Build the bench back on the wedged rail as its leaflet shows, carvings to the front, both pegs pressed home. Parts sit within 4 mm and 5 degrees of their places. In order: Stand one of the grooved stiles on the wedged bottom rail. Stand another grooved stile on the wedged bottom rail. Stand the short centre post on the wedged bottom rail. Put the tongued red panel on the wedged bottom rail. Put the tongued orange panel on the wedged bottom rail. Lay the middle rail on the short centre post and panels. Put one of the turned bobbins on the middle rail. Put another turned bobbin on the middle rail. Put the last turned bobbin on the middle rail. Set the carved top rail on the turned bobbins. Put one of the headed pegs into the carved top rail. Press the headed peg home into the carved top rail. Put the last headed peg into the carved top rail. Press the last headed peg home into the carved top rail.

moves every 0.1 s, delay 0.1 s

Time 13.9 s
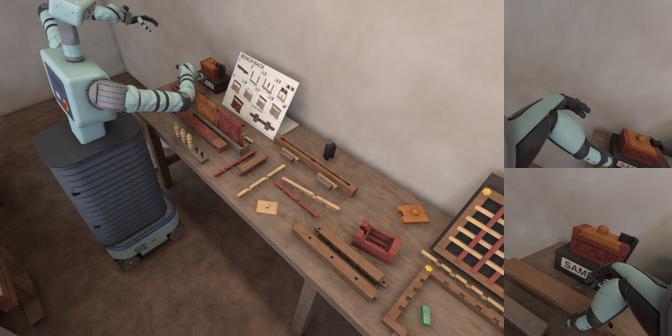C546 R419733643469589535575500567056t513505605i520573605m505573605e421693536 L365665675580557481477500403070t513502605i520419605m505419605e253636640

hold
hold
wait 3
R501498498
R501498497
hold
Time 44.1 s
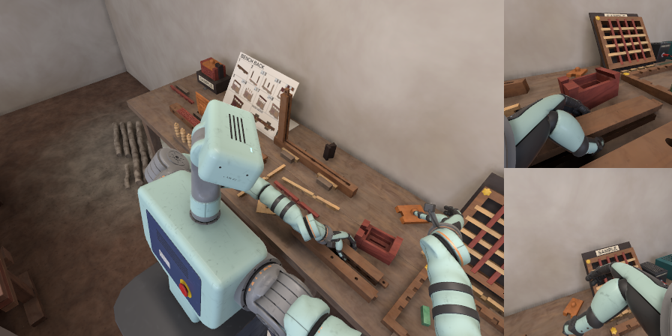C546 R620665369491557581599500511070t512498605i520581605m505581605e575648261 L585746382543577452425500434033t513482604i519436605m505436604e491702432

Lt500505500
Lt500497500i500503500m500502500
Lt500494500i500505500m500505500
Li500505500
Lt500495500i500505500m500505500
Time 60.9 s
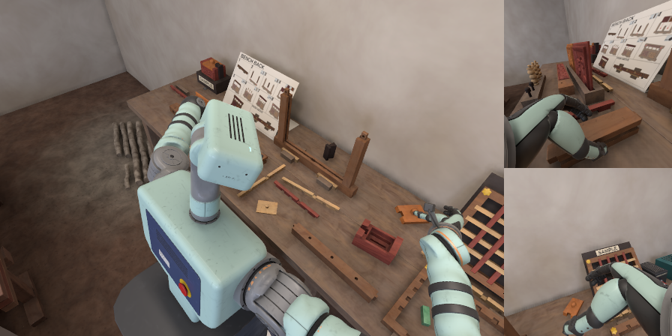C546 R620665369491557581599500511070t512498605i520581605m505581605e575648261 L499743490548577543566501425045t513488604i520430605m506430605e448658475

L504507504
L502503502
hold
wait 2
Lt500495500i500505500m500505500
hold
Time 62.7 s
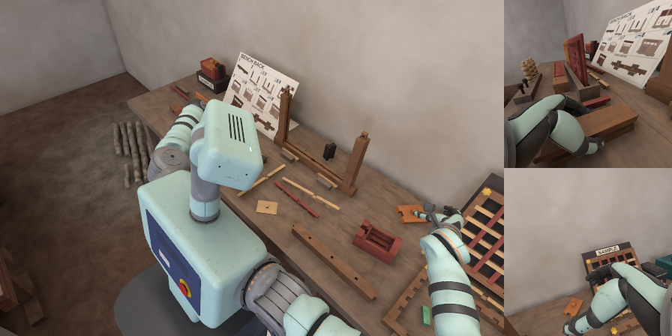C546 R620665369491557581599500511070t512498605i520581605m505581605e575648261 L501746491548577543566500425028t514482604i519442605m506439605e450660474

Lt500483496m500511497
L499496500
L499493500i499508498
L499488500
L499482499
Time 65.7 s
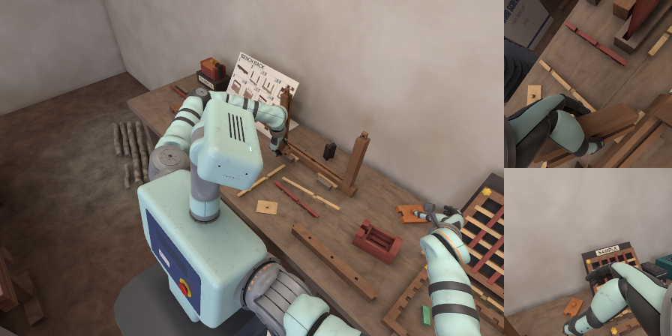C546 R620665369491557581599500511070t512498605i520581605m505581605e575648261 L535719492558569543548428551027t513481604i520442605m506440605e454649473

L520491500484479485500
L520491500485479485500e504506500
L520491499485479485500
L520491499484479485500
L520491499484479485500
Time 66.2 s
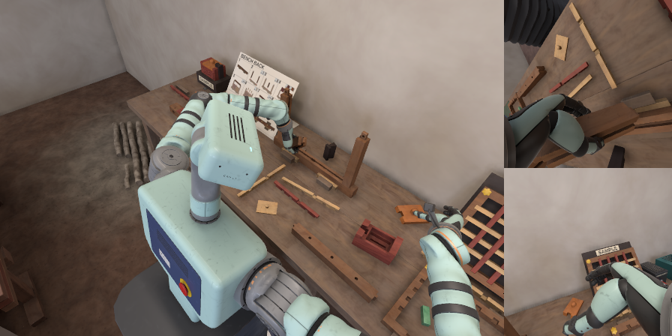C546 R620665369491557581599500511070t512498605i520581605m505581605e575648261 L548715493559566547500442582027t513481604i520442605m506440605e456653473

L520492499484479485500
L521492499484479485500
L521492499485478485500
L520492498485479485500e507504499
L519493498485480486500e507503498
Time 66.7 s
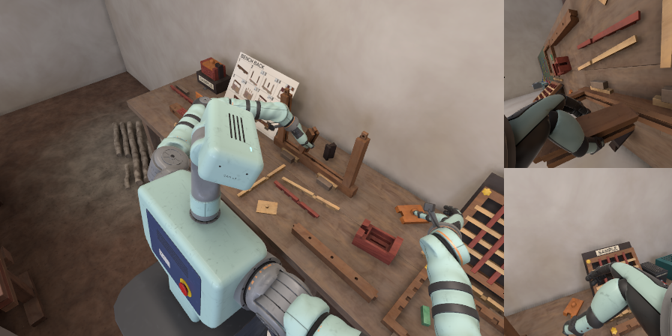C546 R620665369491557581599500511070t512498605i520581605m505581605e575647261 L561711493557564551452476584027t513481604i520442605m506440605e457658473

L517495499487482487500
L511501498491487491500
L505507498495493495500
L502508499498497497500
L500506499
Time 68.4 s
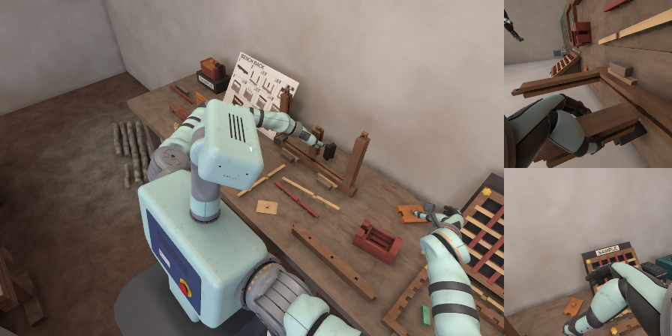C546 R620665369491557581599500511070t512498605i520581605m505581605e575647261 L568713493555564554430501571027t513481604i520442605m506440605e460662472

hold
L499499499
L499500498
L499501498499500501500
L499502498
L499502498
L499500498499501500500
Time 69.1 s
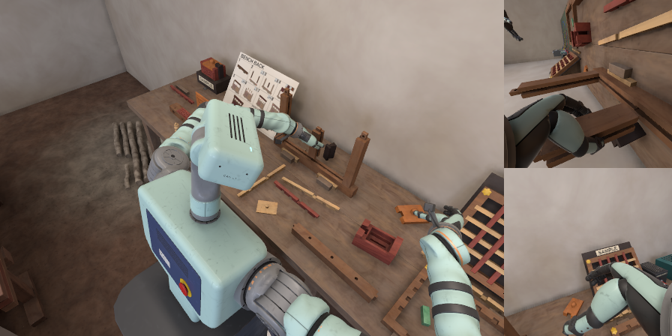C546 R620665369491557581599500511070t512498605i520581605m505581605e575647261 L568715493555565553430501571027t513481604i520442605m506440605e461662472

hold
L499498499500500500500
hold
hold
hold
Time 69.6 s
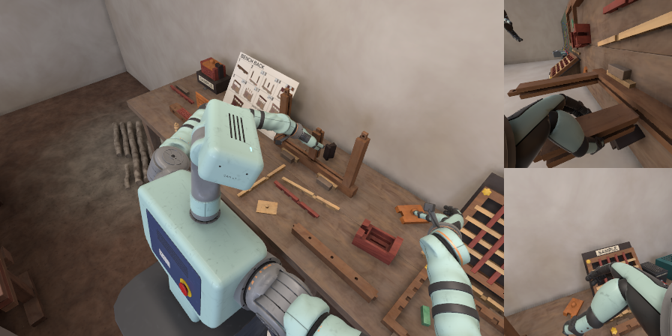C546 R620665369491557581599500511070t512498605i520581605m505581605e575647261 L568716492555565552430501572027t513481604i520442605m506440605e461663472

hold
L498499500
L498500500
L499501500
L499502500
L499503499
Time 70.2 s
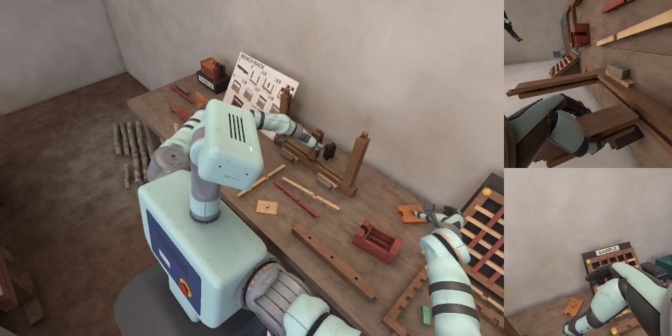C546 R620665369491557581599500511070t512498605i520581605m505581605e575647261 L568717493555565552430501572027t513481604i520442605m506440605e461664472

L498503499
L498502499
L499501499
hold
L498499500
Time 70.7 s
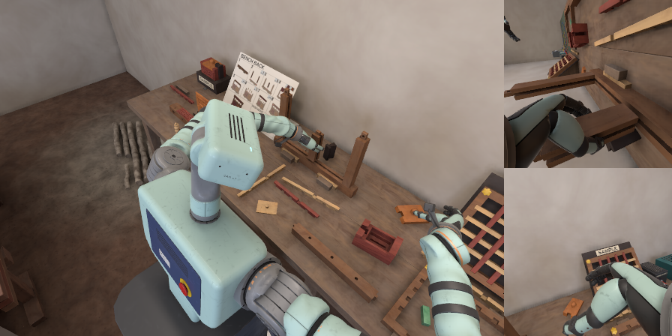C546 R620665369491557581599500511070t512498605i520581605m505581605e575647261 L568719493555565552430501572027t513481604i520442605m506440605e461666471

hold
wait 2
L499499499
L499500499
L499502499
L499503499
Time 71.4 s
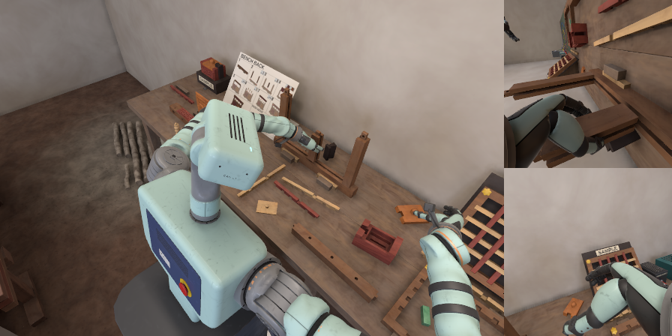C546 R620665369491557581599500511070t512498605i520581605m505581605e575647261 L568720493555565552430501572027t513481604i520442605m506440605e461667471

L499502499
L499501499
hold
hold
hold
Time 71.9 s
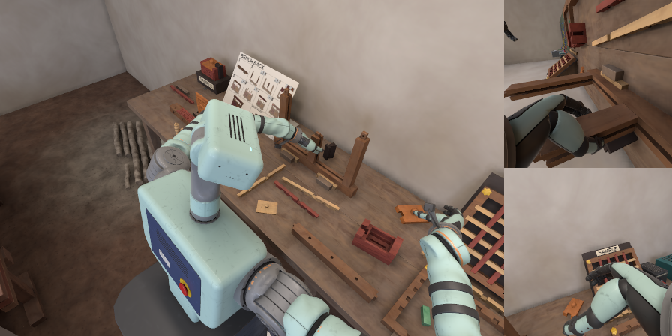C546 R620665369491557581599500511070t512498605i520581605m505581605e575647261 L568721493555565552430501572027t513481604i520442605m506440605e462669471

Lt501487497i499505499m499508498
Lt500495499i500502499m500503499
Lt500501500i500499500m500499500
Lt500501500i500499500m500499500
Lt500501500i500498500m500498500
Lt500502500i500498500m500498500
Lt500505500i500492500m500494500
Lt500508500i500491500m500494500
Lt500505500
Lt500502500i500497500
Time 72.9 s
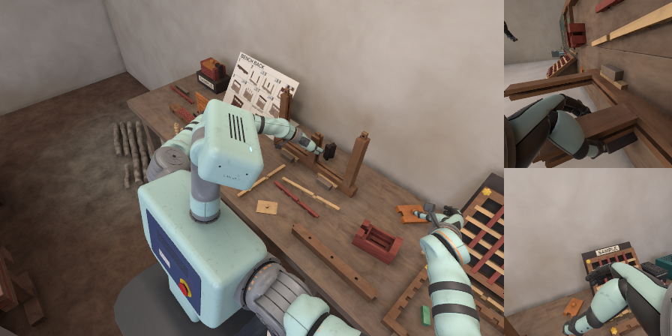C546 R620665369491557581599500511070t512498605i520581605m505581605e575648261 L568722493555565552430501572042t513488604i520434605m506433605e462669471

R498499499t500503500i500497500m500497500 L498498499
R494501503500499500500t500508500i500492500m500492500 L496496498
R488503509499497500500t500512500i500488500m500488500 L495493496
R480508517498495499500t500511500i500489500m500488500 L492488493
R473512525498494499500t500501500i500499500m500499500 L488485489e492475505
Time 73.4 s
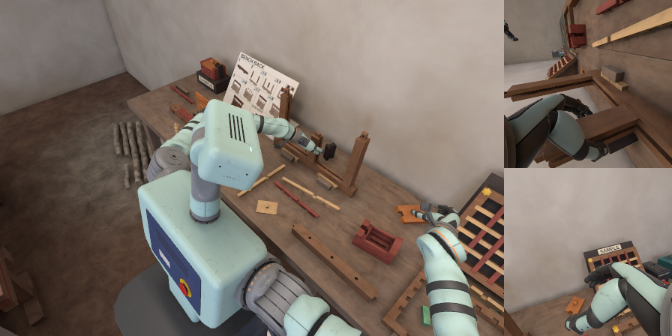C546 R617666371490558581599500513056t513505605i520573605m505573605e576649262 L567720492555565552430501571046t513490604i520431605m506431605e461667471

R468514530498493499500t500508499i500496500m500496499 L486483487e493470504
R466516532497492499500t500503500i500496500m500496500 L486483487t500502500i500498500m500498500
R466516533497491499500t500504500 L485482487501501501500t500508500i500492500m500492500
R466516533497491499500t500505500i500497500m500497500 L485483489502502502500t500511500i500489500m500488500
R466516532497491498500t501514498i500493499m500493498 L485484493507506505500i500491500m500491500
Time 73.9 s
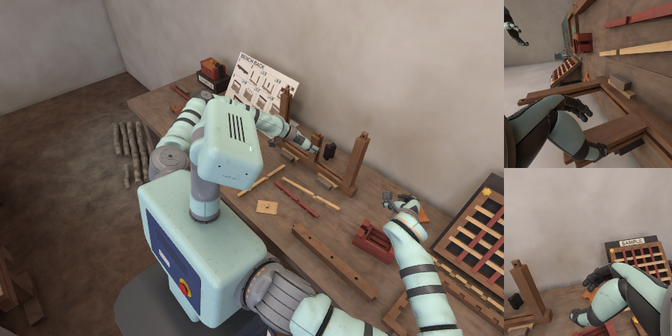C546 R600676387480562576596499527040t513513604i520565605m505565605e585664275 L560712486555565553430500572051t513493604i520428605m506429605e456649473

R466516532497491499500t500499500i501500500m500501500 L485486496512511509500
R466516532497492499500t500496500i500502500m500502500 L485487500516514512500
R466515532498492499500 L485488503520517513500t500501500e496490499
R466515532498491499500 L485488504521518514500e499488498
R466516532497491499500 L486488503521518515500
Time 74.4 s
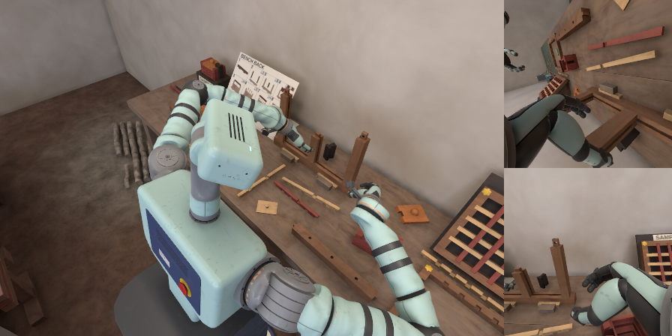C546 R581686405470567568591498542037t513515604i520564605m505564605e589678296 L553705485556561557449471581069t513502604i520420605m506420605e451640473

R466516532497492499500 L486487504521517515500
R466515532497492499500 L485487505521517515500
R466515532497492499500 L485488504521518515500
R467516531498492499500 L485488504521518515500
R468515530498492499500 L485488504521517514500e502485495
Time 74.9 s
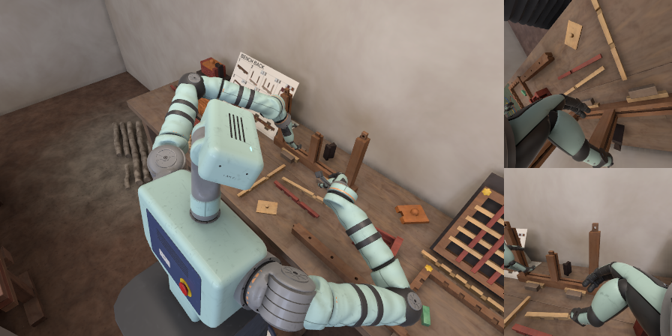C546 R562696423461572558583499556038t513514604i520565605m505564605e587687319 L545699487560554560491431571069t513502604i520420605m506420605e450633471

R471513527498493499500 L486488504521517514500
R479510519499495499500 L486488504522518515500
R488506511499497500500 L485488505522518515500
R495501505 L486487505521517515500
R498499500 L486487504521517515500
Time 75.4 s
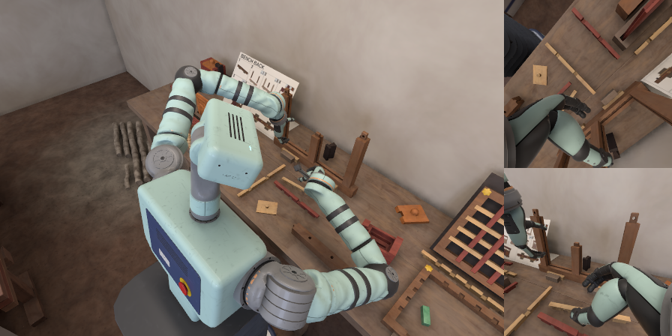C546 R548703436456574550576500565038t513514604i520565605m505564605e582691334 L537693490566547559532412535069t513502604i520420605m506420605e449626469

L486488504521518515500
L486488504522518514500
L485488505522517514500
L485487505521517514500e495493497
L486488504521517514500
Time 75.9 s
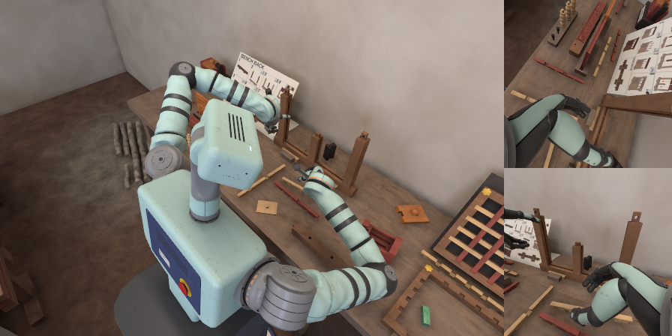C546 R547703436456574550576500565038t513514604i520565605m505564605e581691334 L529687493573544553559421484069t513502604i520420605m506420605e445623468

R500498499 L486487505521517514500
L486487505521517514500
L485488505521517514500
L485488505521517514500
L486487504521517514500
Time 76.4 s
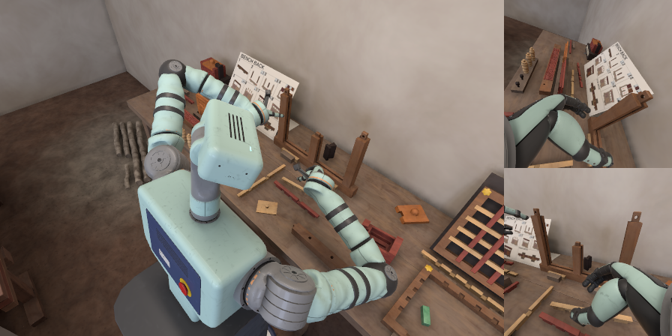C546 R548703436456574550576500565038t513514604i520565605m505564605e581691334 L521681496577545545563455437069t513502604i520420605m506420605e437621467

L486488504520516513500
L487489504518515512500
L491491502514511509500
L494494501509507505500
L497497500504504502500
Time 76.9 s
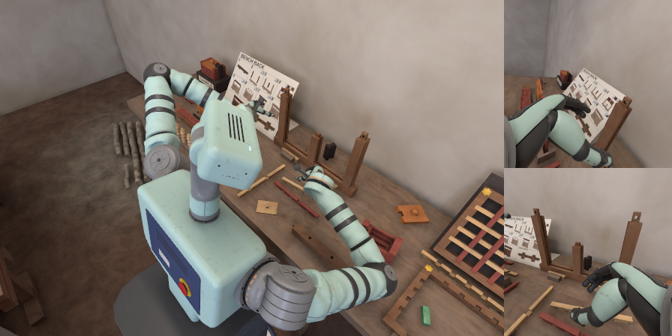C546 R547703436456574550576500565038t513514604i520565605m505564605e581691334 L514676498577550539547496412069t513502604i520420605m506420605e426623466

hold
hold
hold
hold
L501498498
R501498498
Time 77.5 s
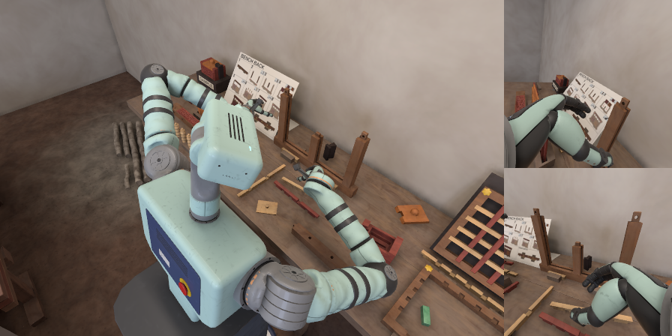C546 R547703436456574550576500565038t513514604i520565605m505564605e581691334 L513676499578550538544500410069t513502604i520420605m506420605e424624466

hold
L500498498
R500499499
hold
B500502500
B501508500
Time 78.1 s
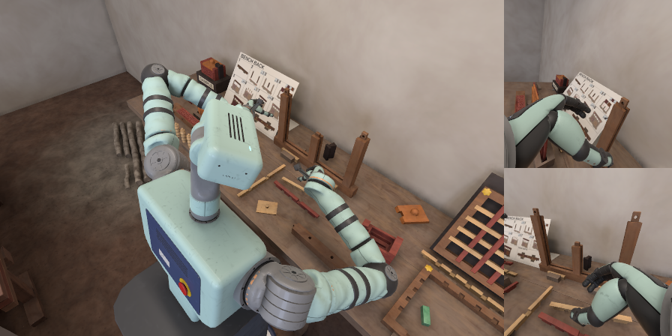C546 R548703436456574550576500565038t513514604i520565605m505564605e582691334 L514675498578550538544500410069t513502604i520420605m506420605e424624466

B501517500
L498499502500500500500 B502526500
B503535500
L496500503 B503542500
B503549500
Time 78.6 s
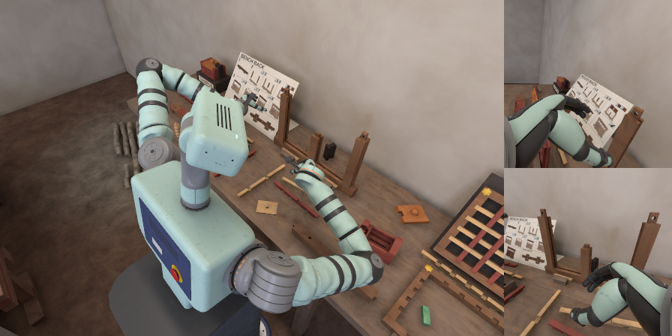C546 R540703447456574551576500565038t513514604i520565605m505564605e575691344 L506675509578550538544500410069t513502604i520420605m506420605e418624475

B504555501
B504560501
B504564500
B505566500
B505567500
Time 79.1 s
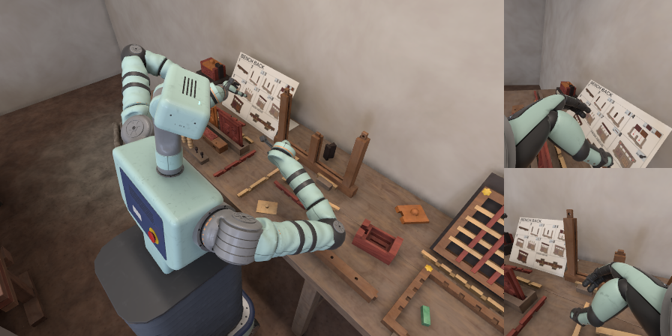C546 R520703473456574550576500566038t513514604i520565605m505564605e556691368 L485675535578550538544500410069t513502604i520420605m506420605e398624500

B504567500
B504566501
B505563501
B505560500
B504555500
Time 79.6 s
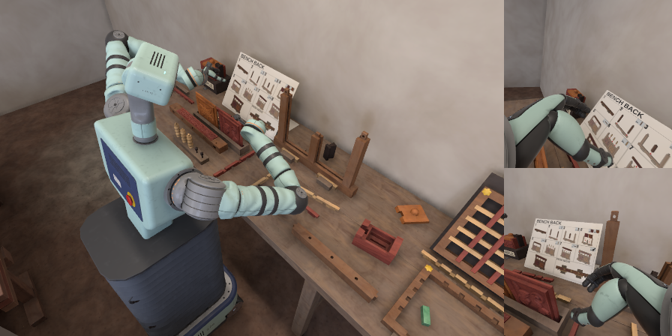C546 R497703503456574550575500566038t513514604i520565605m505564605e533691398 L462675565578550538544500410069t513502604i520420605m506420605e376624529

B503549500
B503542500
B502534500
B502526500
B501517500
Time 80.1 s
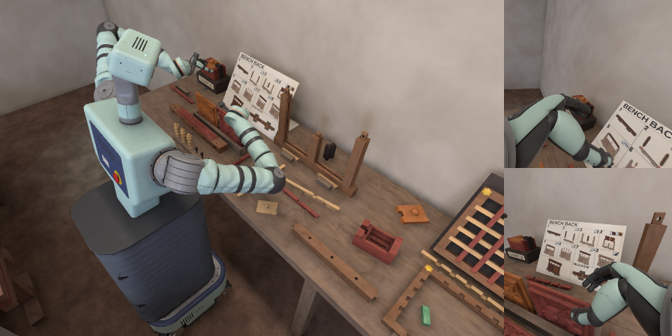C546 R482703522456574550575500566038t513514604i520565605m505564605e518691418 L448675584578550538544500410069t513502604i520420605m506420605e360623550

B500508500
hold
hold
hold
hold
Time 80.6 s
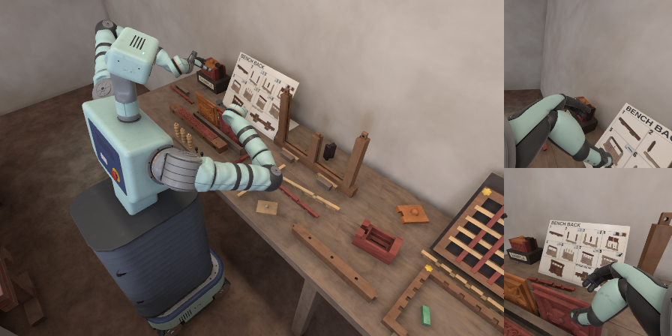C546 R481703523456574550575500566038t513514604i520565605m505564605e515691422 L447675585578550538544500410069t513502604i520420605m506420605e357623554

R497501503
R496505504t500503500i500497500m500498500
R493510507501500499500i500499500m500499500
R491514511501499499500t501509499i500496500m500496500
R490515512t500502500
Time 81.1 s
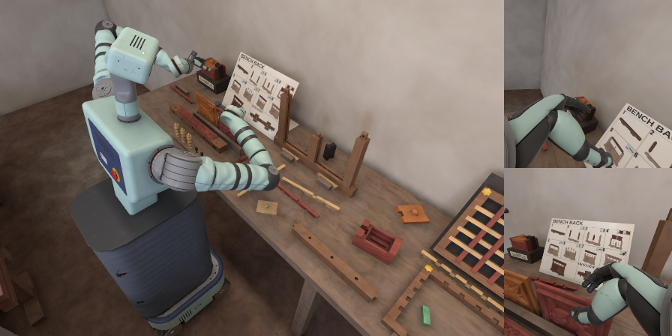C546 R478707527456574551575500566034t513517604i520563605m505563605e513693424 L446675586578550538544500410069t513502604i520420605m506420605e357624554

R490515512t500506499i500496499
R491513510501500499500t499498501i500499500
R494509506t500504500i500497500m500498500
R497505503t500497501i500501501m500500501
R498502501t500498500
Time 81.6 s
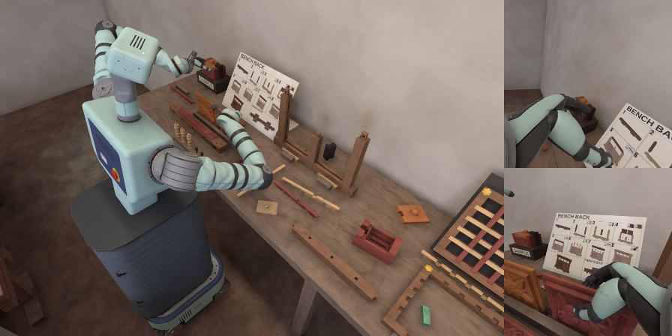C546 R474714533456574551575498566025t513521604i520559605m505559605e507698428 L446675586578550538544500410069t513502604i520420605m506420605e357624554

Rm500501500
hold
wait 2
Rt500505500i500493499m500495500
hold
Ri500494500m500495500
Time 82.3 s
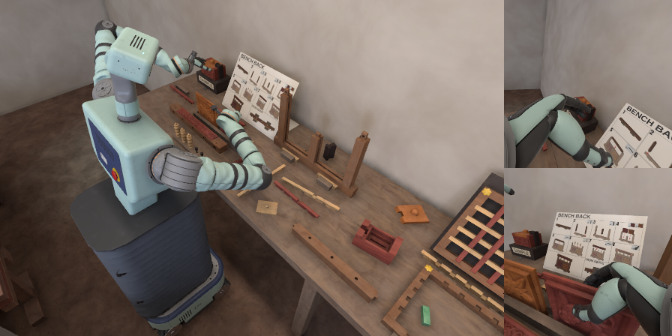C546 R474715533456574551575498566024t513521604i520557605m505558605e507698429 L446675586578550538544500410069t513502604i520420605m506420605e357624554

Rt500504500i500496500m500495500
Ri500496500m500495500
Rt500503500i500495500m500495500
Rt500504500i500497500m500495500
Rt500499500i500501500m500497500
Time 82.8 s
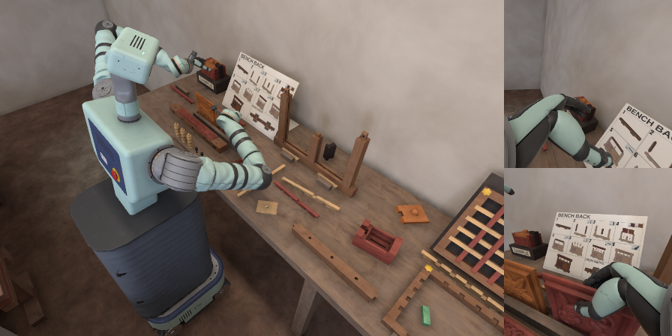C546 R474715533456574551575498566013t513525605i520550606m505551605e507698429 L446675586578550538544500410069t513502604i520420605m506420605e357624554

Rt500508497i499496498m500497498
Rt501516494i499492497m499494496
Rt502522492i498489496m499491495
hold
Rm500491496
R500497499
R500495499
R499491498
R499484498
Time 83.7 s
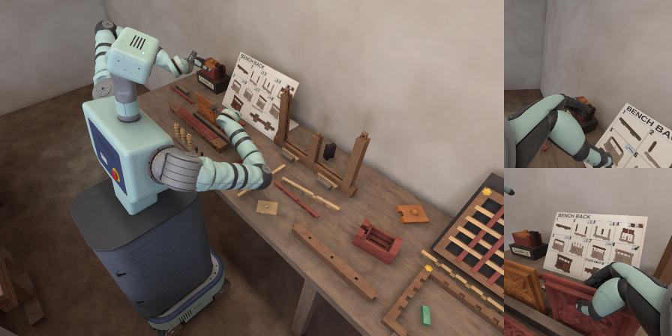C546 R474715533456574551575498566010t513527604i519550605m506550605e507698429 L446675586578550538544500410069t513502604i520420605m506420605e357624554

R500476498
R500469498e508483506
R500466498e508480508
R500470499e506483507
R500478499
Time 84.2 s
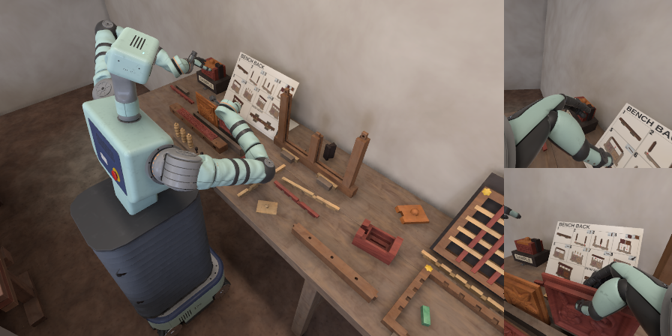C546 R474702533456574551575498566010t512527604i519550605m506550605e509691432 L446675586578550538544500410069t513502604i520420605m506420605e357624553

R500487498 L500498498
R500494498
hold
hold
R502491498
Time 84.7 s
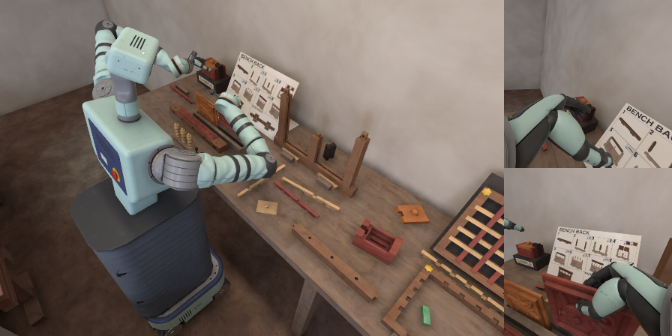C546 R474696533456574551575498566010t512527604i519550605m506550605e510688433 L446675586578550538544500410069t513502604i520420605m506420605e357624554

R505482496
R509470494
R513459492
R516452491
R517450491
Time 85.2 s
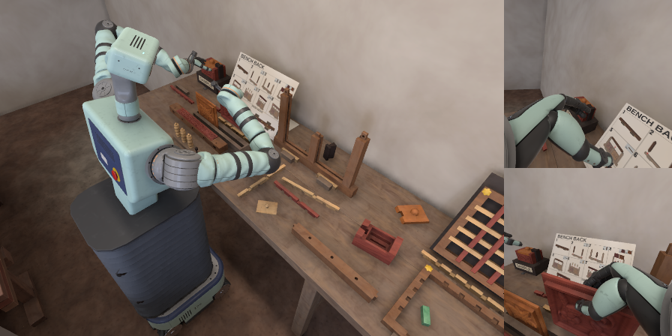C546 R478684532456574551575498566010t512527604i519550605m506550605e514681433 L446675586578550538544500410069t513502604i520420605m506420605e357624554

R517449492
R517449492500500501500
R517449491
R517450490
R519453490
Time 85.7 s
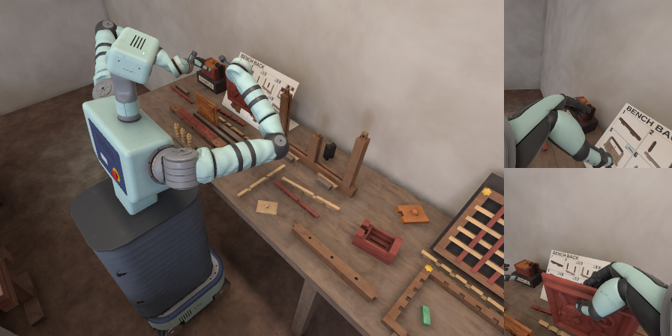C546 R488657528456574551575499566010t512527604i519550605m506550605e519662432 L446675586578550538544500410069t513502604i520420605m506420605e357624553

R523457489
R531468485
R538479482
R544485480500501500500
R546489478
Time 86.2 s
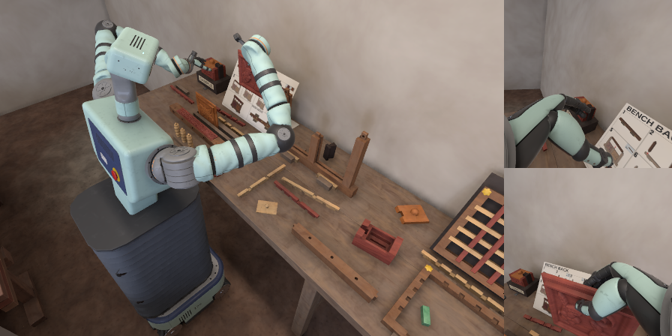C546 R503638522456574551575499567010t512527604i519550605m506550605e522651426 L446675586578550538544500410069t513502604i520420605m506420605e357624553

R546491478
R546491479499500500500
R546490479
R546490479500501500500e501498495
R546491479500501500500t504519492m499490495e500497499
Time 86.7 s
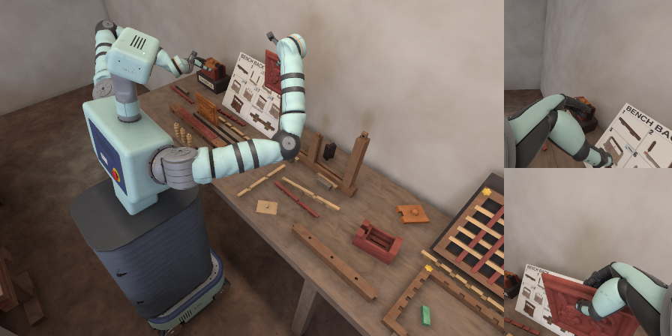C546 R530633511455574550575500566010t512527604i519550605m506550605e525649417 L446675586578550538544500410069t513502604i520420605m506420605e357624553

R545493480
R539500484
R531508490500501500500
R521521498
R512530504
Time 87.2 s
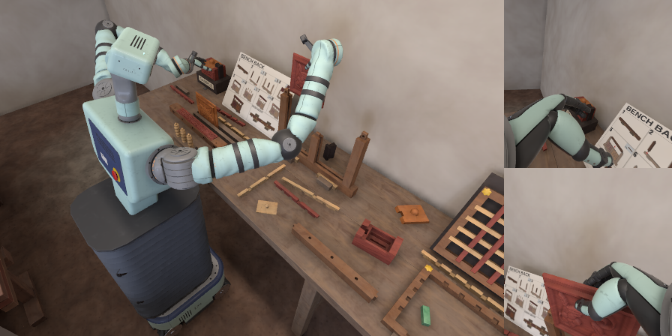C546 R553633502455574550575501566010t513527604i519550605m505550605e525648416 L447675586578550538544500410069t513502604i520420605m506420605e357624553

R506530506
R501526505
R497521504
R495517503
R495515502
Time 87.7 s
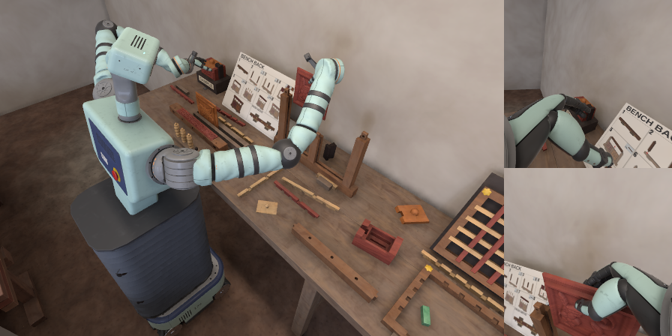C546 R557649505456574550576501565010t513527604i519550605m505550605e525658415 L447675586578550538544500410069t513502604i520420605m506420605e357624553

R496514502
R497510502
R498505501
R498501499t502519493i499490496
hold
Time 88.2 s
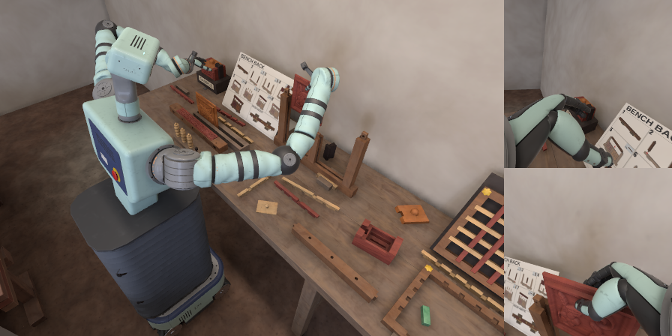C546 R556657507456574550576501565010t513527604i519550605m505550605e525663415 L447675586578550538544500410069t513502604i520420605m506420605e357624553

hold
hold
R499498499
hold
hold
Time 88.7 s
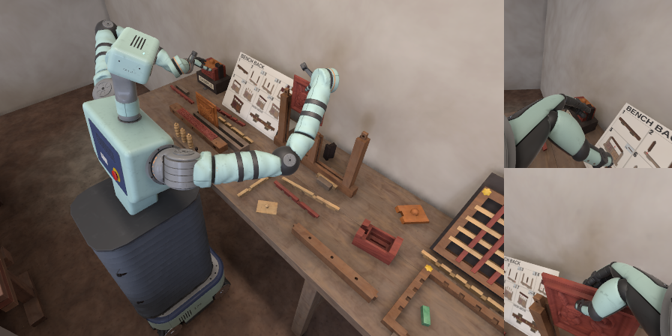C546 R555657507456574550576501565010t513527604i520550605m505550605e525663414 L446675586578550538544500410069t513502604i520420605m506420605e357624553

hold
hold
hold
R498497499
hold
hold
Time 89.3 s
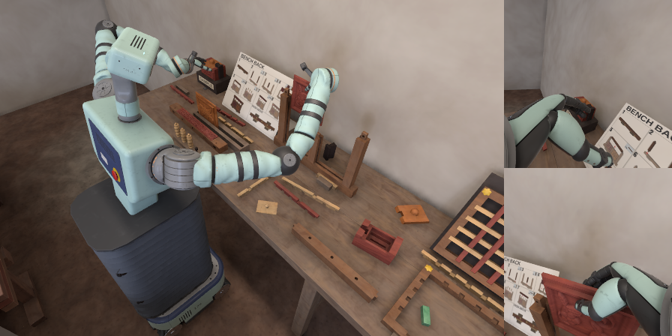C546 R555657507456574550576501565010t513527604i520549605m505550605e525663414 L446675586578550538544500410069t513502604i520420605m506420605e357624553

hold
R498500500
R497502501
R496504502500500499500
R495506502
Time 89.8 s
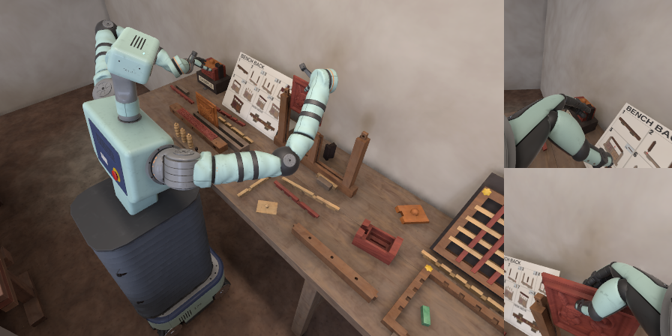C546 R554658508456574550576501565010t513527604i520549605m505550605e525664414 L446675586578550538544500410069t513502604i520420605m506420605e357624553

R494506503
R495504503
R496503501
R496502500
R497502500
